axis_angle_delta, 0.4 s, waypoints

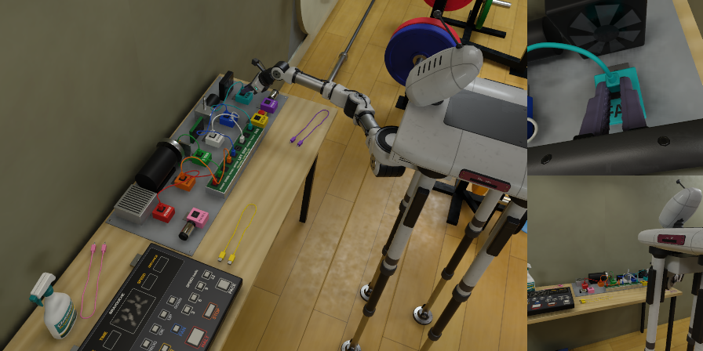R 942 -370 917, 71 1 -70, 1 -100 0, 13. Base. Camera 209 1309 2415, 23 -62 -75, -92 -39 4

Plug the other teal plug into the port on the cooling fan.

position: 0.1 0.0 -1.2; rotation: -0.10 1.00 0.01 1.2; gripper: 0.0
base: 0.0 0.0 0.0
